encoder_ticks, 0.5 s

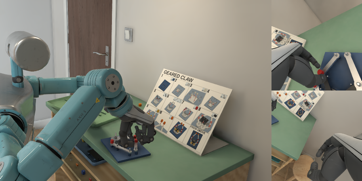R joints 139 83 -81 114 95 -90 23, 490 -392 208, 0 0 -100, 99 15 0, 8, tips 18 30 107, 18 63 108, 6 43 74. L joints 107 12 -79 91 59 -76 49, 604 -55 48, 0 0 -100, -86 51 0, 11, tips 16 -29 124, 15 -66 125, 6 -44 71. Torso joints 110. Base. Camera 272 -1008 574, 30 90 -30, 95 -30 5
3633,2996,1129,3339,3123,1027,2314,8,18,30,107,18,63,108,6,43,74,3260,2182,1148,3085,2725,1189,2609,11,16,-29,124,15,-66,125,6,-44,71,110,0,0,2048

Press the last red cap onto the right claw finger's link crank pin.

3633,2996,1129,3340,3123,1027,2314,8,18,30,107,18,63,108,6,43,74,3288,2174,1175,3076,2752,1164,2599,11,15,-28,124,15,-65,126,6,-44,74,110,0,0,2048
